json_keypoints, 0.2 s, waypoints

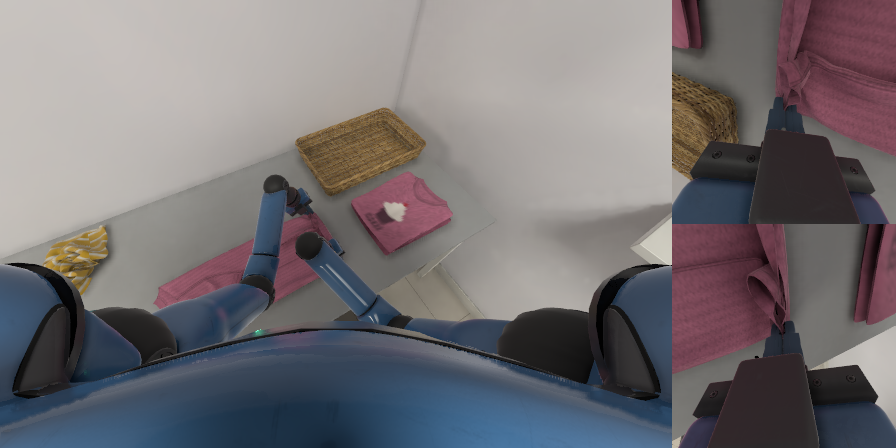R 387 -5 848, 20 -34 -92, 45 -80 40, 6. L 585 109 849, 20 -35 -92, -45 80 -40, 5. Base. Head 0 60. Camera 97 1 1596, 50 0 -87, 0 -100 0
{"right": {"points": [363.1, 36.0, 958.5, 380.9, 4.9, 843.2, 392.4, -15.5, 853.4]}, "left": {"points": [561.6, 150.7, 959.4, 579.8, 119.1, 844.5, 590.9, 99.5, 854.2]}, "base": [0.0, 0.0, 0.000], "head": [0.002, 1.048]}

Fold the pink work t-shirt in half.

{"right": {"points": [362.4, 38.2, 957.9, 380.0, 6.5, 842.8, 392.2, -14.9, 853.7]}, "left": {"points": [561.4, 153.1, 958.1, 580.6, 118.5, 844.4, 589.7, 102.6, 852.5]}}
